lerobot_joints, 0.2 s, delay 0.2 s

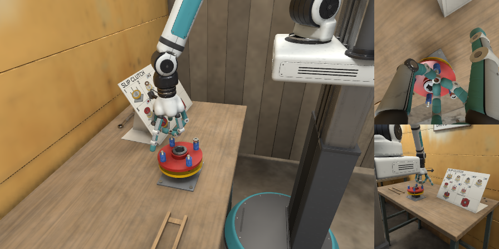R joints -35 46 106 0 28 -149, 475 292 137, 0 -1 -100, -100 -8 0, 15, tips 0 -15 132, 98 -32 141, 9 13 132, -9 13 132, -98 -32 141. Torso joints 893. Base. Camera 189 940 591, 28 -81 -51, -95 -30 -4
{"j1.pos": -35.1, "j2.pos": 45.8, "j3.pos": 106.0, "j4.pos": -0.2, "j5.pos": 28.4, "j6.pos": -149.5, "grip.pos": 10, "thumb_x.pos": 0.0, "thumb_y.pos": -15.2, "thumb_z.pos": 132.4, "index_x.pos": 97.9, "index_y.pos": -31.8, "index_z.pos": 140.7, "middle_x.pos": 9.1, "middle_y.pos": 13.0, "middle_z.pos": 132.3, "ring_x.pos": -9.3, "ring_y.pos": 13.0, "ring_z.pos": 132.2, "little_x.pos": -97.6, "little_y.pos": -32.1, "little_z.pos": 140.8, "t1.pos": 893.0, "forward.pos": 0.0, "left.pos": 0.0, "turn_left.pos": 0.0}

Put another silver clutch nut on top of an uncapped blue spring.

{"j1.pos": -35.1, "j2.pos": 46.8, "j3.pos": 106.1, "j4.pos": 0.0, "j5.pos": 27.3, "j6.pos": -149.2, "grip.pos": 7, "thumb_x.pos": 0.0, "thumb_y.pos": -13.0, "thumb_z.pos": 131.1, "index_x.pos": 97.8, "index_y.pos": -31.7, "index_z.pos": 140.7, "middle_x.pos": 8.0, "middle_y.pos": 11.0, "middle_z.pos": 131.0, "ring_x.pos": -8.2, "ring_y.pos": 11.0, "ring_z.pos": 131.0, "little_x.pos": -97.5, "little_y.pos": -32.1, "little_z.pos": 140.9, "t1.pos": 893.0, "forward.pos": 0.0, "left.pos": 0.1, "turn_left.pos": 0.0}
